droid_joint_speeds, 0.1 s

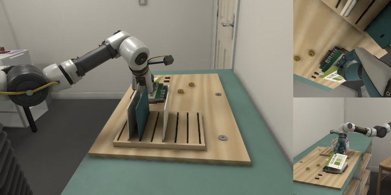R joints 70 -12 44 22 -84 137, 749 4 101, 52 80 -30, -21 -22 -95, 0, tips 16 41 124, 28 51 124, 9 54 125, -10 43 56, -22 42 51. Torso joints 255. Base. Camera 478 -727 404, 29 86 -43, 93 -35 -9

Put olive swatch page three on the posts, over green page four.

[-0.02, 0.00, -0.03, 0.00, 0.05, -0.02, 1.00, 0.007, 0.012, -0.008, -0.004, -0.020, -0.012, 0.000, 0.000, 0.000, 0.000, 0.000, 0.000, 0.000, 0.000, 0.000, 0.000, 0.000, 0.000, 0.00]
